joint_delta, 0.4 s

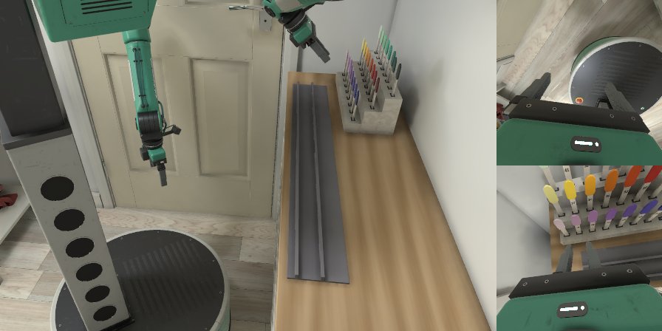R joints 75 -3 -111 70 42 -87 121, 671 32 944, 57 -39 -72, -57 -82 0, 27. L joints 27 33 -121 76 14 -36 104, 175 253 526, 0 0 -100, -2 -100 0, 110. Torso joints 797. Camera -77 -839 1412, 39 68 -62, 88 -48 1

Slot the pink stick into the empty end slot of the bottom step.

done
